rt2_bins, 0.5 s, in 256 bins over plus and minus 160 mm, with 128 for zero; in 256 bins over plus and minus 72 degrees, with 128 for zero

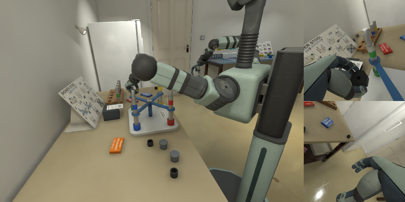R 475 -321 223, -1 0 -100, 97 -26 -1, 64, tips 12 0 105, 20 77 105, 5 77 106, -9 34 55. L 582 233 215, 14 -39 -91, -95 -32 -1, 34, tips 11 -16 104, 20 -63 105, 5 -63 105, -9 -36 47. Base. Camera -149 755 521, 68 -62 -40, -69 -72 -5

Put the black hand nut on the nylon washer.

0 128 128 128 128 128 128 50 128 128 128 128 128 128 128 128 128 128 128 128 84 77 111 128 128 113 193 128 128 128 128 128 128 128 128 128 128 128 128 128 128 128
